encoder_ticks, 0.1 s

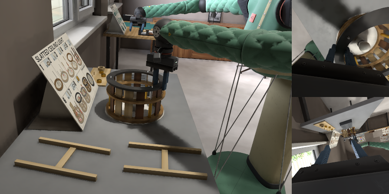R joints 53 81 -63 94 -29 67 90, 702 -524 973, 15 89 -42, -99 17 1, 66. L joints 76 64 -84 121 81 -87 -68, 641 308 903, -1 0 -100, 82 -58 -1, 28. Torso joints 658. Camera 791 1214 1259, -10 -91 -41, -99 8 8
2654,2970,1328,3113,1713,2807,3077,66,2913,2772,1087,3429,2969,1057,1278,28,658

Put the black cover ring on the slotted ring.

2654,2970,1328,3113,1713,2807,3077,66,2911,2772,1086,3427,2967,1059,1277,15,659
